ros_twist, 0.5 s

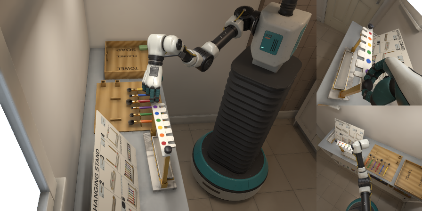R 662 -258 258, -1 0 -100, 88 48 -1, 18, tips 15 30 123, 23 63 125, 5 64 125, -10 40 63, -21 39 57. Base. Camera 1378 243 1016, -61 -41 -68, -60 80 6

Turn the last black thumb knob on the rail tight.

twist: {linear: {x: 0.000, y: 0.002, z: 0.001}, angular: {x: 0.00, y: 0.00, z: -0.67}}
gripper: {position: 0.003}
thumb: {thumb_x: -0.001, thumb_y: -0.004, thumb_z: 0.003}
index: {index_x: 0.001, index_y: 0.002, index_z: 0.001}
middle: {middle_x: 0.001, middle_y: 0.000, middle_z: 0.000}
ring: {ring_x: 0.000, ring_y: 0.002, ring_z: -0.009}
little: {little_x: 0.000, little_y: -0.002, little_z: -0.005}
cmd_vel: {linear: {x: 0.000, y: 0.000}, angular: {z: 0.000}}
